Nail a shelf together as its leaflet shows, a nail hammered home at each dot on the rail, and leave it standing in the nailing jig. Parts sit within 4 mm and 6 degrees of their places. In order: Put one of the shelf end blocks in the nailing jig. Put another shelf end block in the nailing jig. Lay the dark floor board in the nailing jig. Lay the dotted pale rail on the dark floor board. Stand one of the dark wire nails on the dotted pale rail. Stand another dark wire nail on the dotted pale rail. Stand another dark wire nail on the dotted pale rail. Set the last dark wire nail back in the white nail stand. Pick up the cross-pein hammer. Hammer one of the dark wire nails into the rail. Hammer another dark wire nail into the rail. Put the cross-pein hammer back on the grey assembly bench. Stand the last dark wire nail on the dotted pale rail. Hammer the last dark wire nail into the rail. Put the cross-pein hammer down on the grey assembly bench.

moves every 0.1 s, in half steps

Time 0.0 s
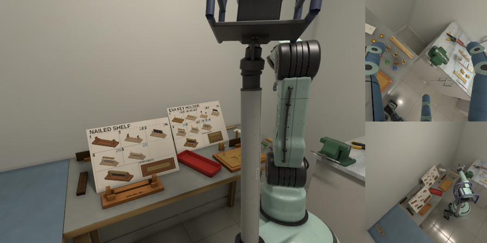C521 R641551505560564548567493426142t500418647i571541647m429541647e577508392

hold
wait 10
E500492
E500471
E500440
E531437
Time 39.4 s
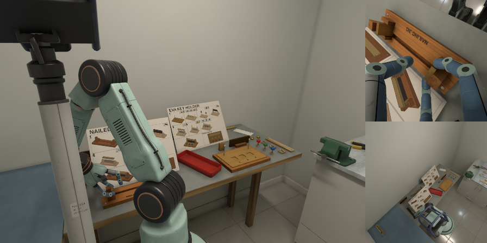C521 R425642427550582527423557472040t500466646i521511647m476514648e442520395

Rt500496500i503502500m497502500
Rt500495500i504503500m496503500
Rt500499500
Rt500503500i503502500m497502500
Ri503502500m497502500
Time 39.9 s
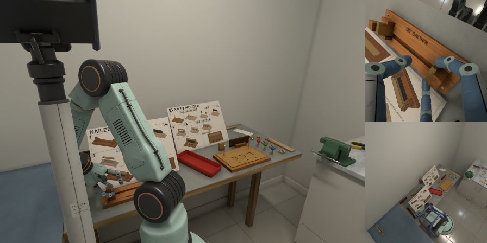C521 R425642427550582527423557472047t500465646i524513646m473516648e442520395

Ri503503500m497502500
Ri503503501
Rm498502500
Rm498502500
Ri503503501
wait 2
Rm501500500
hold
Ri503504502m501499500
hold
Rm501499500
Ri504504502
R500500500i504505502
R499490502e498488499
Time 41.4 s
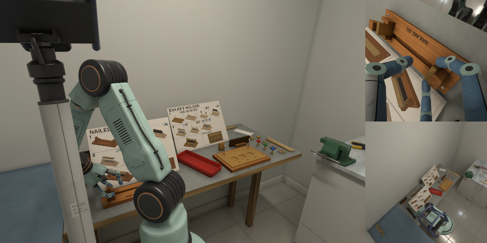C521 R425642427550582527423557472048t500466646i525514647m471517647e442520395

R499472502e496470500
R498456504i505503500m497502500e496452500
R498452504502500501500t500499500i503500499m498502500e494448500
R499458502m499501499e489450500
R501468498i500499499e481456503
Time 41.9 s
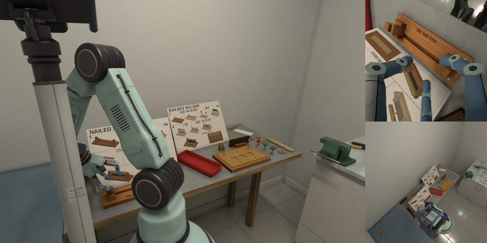C521 R425630428550582528422557472055t500465646i531518647m469518647e441508394

R502488494498500499500e484478502
R502502494
R504504495498500499500
hold
hold
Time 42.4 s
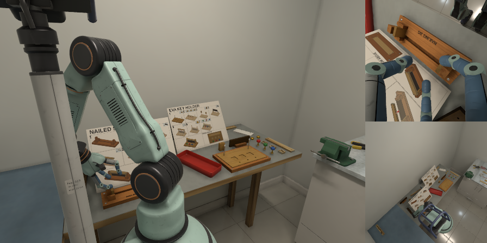C521 R425629426550582528423557472054t500465646i530517647m470518646e439506395

hold
B507502500
B518505500
B525507500
B522507499
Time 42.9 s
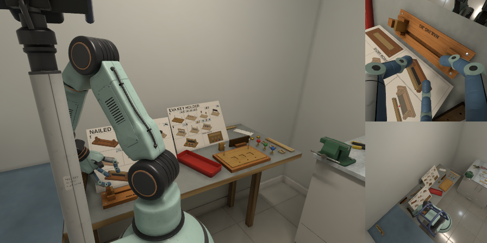C521 R421629432550582528423557472054t500465646i530517647m470518646e435505399

B511504499
hold
hold
hold
hold
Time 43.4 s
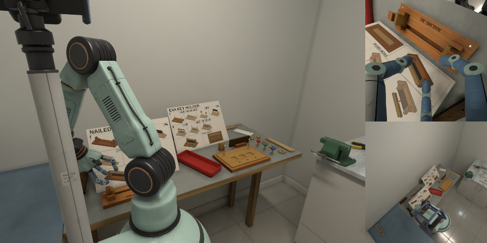C521 R419629433550582527423557472054t500465646i530517647m470518646e433506401

hold
hold
R496498498500502500500t500501500i499499500m501499500
R470486494502510505500t500505500i496497500m504497500
R439472490504520512500
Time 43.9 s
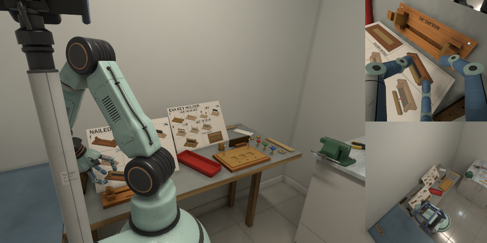C521 R416628433550583526421556475051t500467646i529516647m471517646e433506401

R415460486504530517500t500505500i495498500m504498500
R400456484504536517500t500504500i496498500m504498500
R390454489505540519500t500503499i495497498m505497499
R390454497506542522500t500511496i486492494m514492494
R393458518507544525500t500503499i496498499m503498499
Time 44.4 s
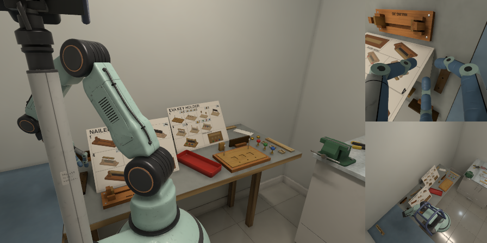C521 R389616430542590515409541506031t500475645i520511645m480512645e429507400

R399464540506548526500t500506498i492495497m507496497
R408472564506548526500t500495502i507504503m494504503
R420478583507548525500t500495502i507504503
R429486596507546525500
R439492604507544525500t500498501
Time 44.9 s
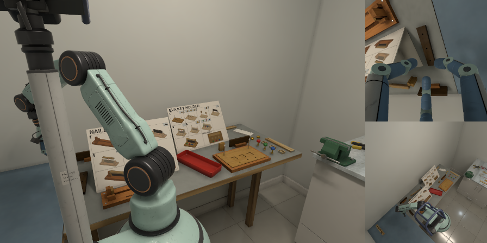C521 R364609447524597505415519549036t500474646i522513646m478513646e422515409

R452498610506542522500
R464504611506540522500
R480510611507536520500
R495514611508534518500
R510520610506530516500
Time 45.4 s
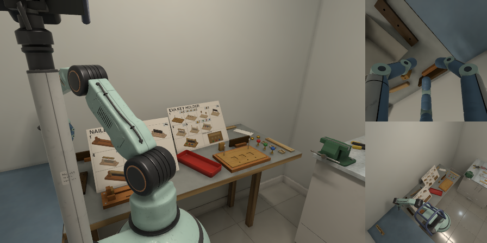C521 R355610477507600504436501577037t500473646i523513647m477514646e418527424

R522526607505526515500
R529530606505522513500
R531530597506520511500
R528538583505516509500
R526548567502512505500
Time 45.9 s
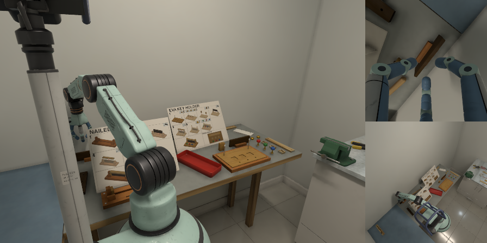C521 R361617502498600507453493588037t500473646i523513647m477514646e421536437

R519548547501506503500
R513538525501502503500
R507522509
hold
hold
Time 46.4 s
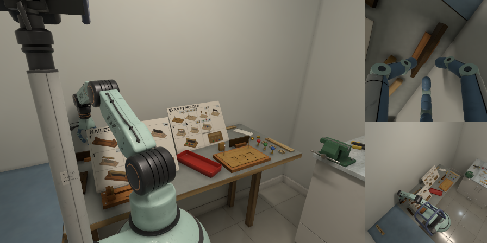C521 R365626511496600508457491590037t500473646i523513647m477514646e422541442

hold
R498516504
R498534506
R499546508501502498500
R499550508
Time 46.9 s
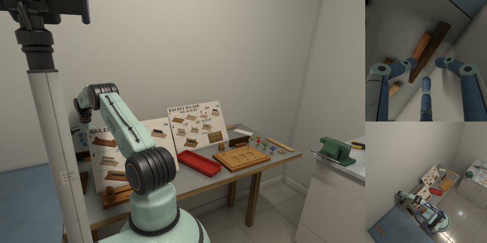C521 R365634512497600508458492590037t500473646i523513647m477514646e421545443

R498548506
R498542504
R498534504
R498530504
R499518502
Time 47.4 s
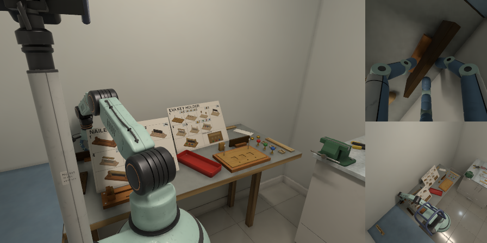C521 R364644513497600508458491590037t500473646i523513647m477514646e419551445

hold
hold
hold
Rt500505500i496498500m503498500
hold
Rt500505500i495498500m503498500
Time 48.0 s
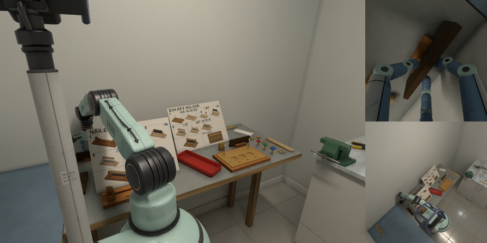C521 R364644513497600508458491590031t500477646i520512647m480512646e419552445

Rt500505500i495497500m503498500
Rt500505500i496497500m503498500
Rt500505500i496497500m503498500
Rt500505500i495497500m503498500
Rt500505500i495497500m503498500
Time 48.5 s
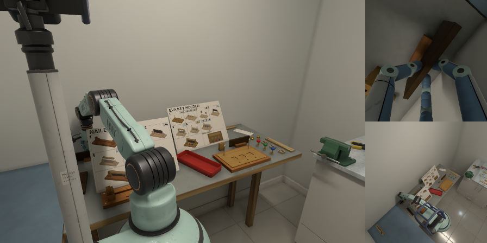C521 R364644513497600508458491590019t500484647i514509647m484510646e419552445

Rt500499500i495497500m503498501
Ri494496499m504498500
Ri494495499m505497500
Ri494495499m505497500
Ri494495499m505497500
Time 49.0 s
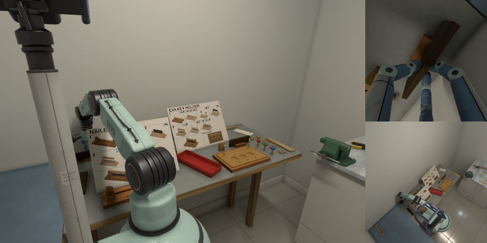C521 R364644513497600508458491590012t500481647i508506648m489507647e419552445

Rm505497500
Rm503498499
Rt500509496i491493494m507495495
Rt500516493i484489488m514491490
Rt500520490i479486483m519488486
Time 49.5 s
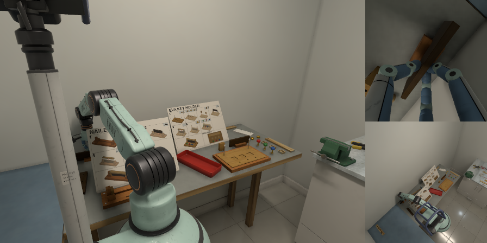C521 R365644513497600508458491590006t500482647i505505647m493505646e419552445

Rm519488486
hold
Ri481486485
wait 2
R500490500
R500478500
R501470498
R500466496
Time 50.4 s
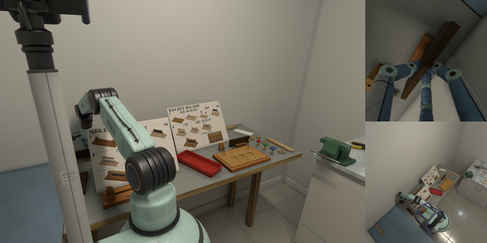C521 R365640513497600508458491590005t500482647i504504647m494504646e419550445

R498458488
R499452482i482485485
R501454481
R502468486
R499484493
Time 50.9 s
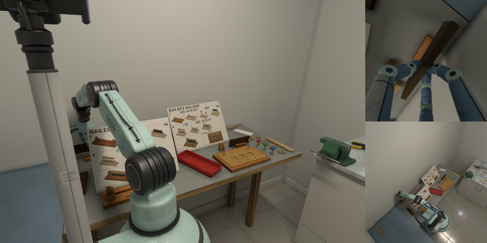C521 R365629509497600508458491590005t500482647i505504647m494504645e421542441

hold
R500500500
hold
R497498497
R483490478
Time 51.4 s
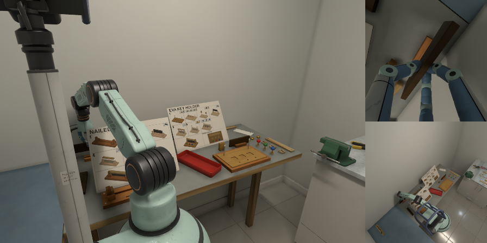C521 R364629508497600508458491590005t500482647i505504647m494504645e421541441

R467480454497500501500
R454472429
R448468413496500500500
R452468402496500500500i483484485
R459470396496500500500
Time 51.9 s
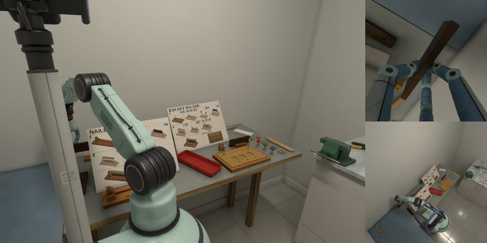C521 R351621486496600506458493590005t500482647i505504647m494504645e417533431

R468474391496498500500
R473478384496498500500
R480482383496500500500i479487484
R484486383496500500500
R487492382
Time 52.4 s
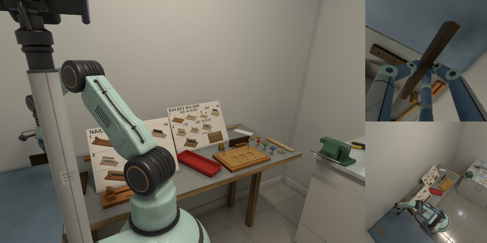C521 R345616454496600503457496590005t500482647i504504647m494504645e418521416

R490498379496500500500m518489486
R491502377
R493504378496498500500
R495506378496498500500
R496508381496500500500
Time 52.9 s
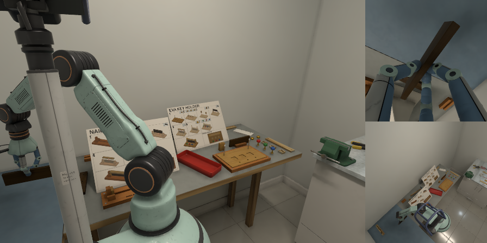C521 R343617421495600500456498590005t500482647i504504647m494504645e420514402

R496510381496500500500
R495508383496498500500
R495506403
R497506429497500501500
R499504461
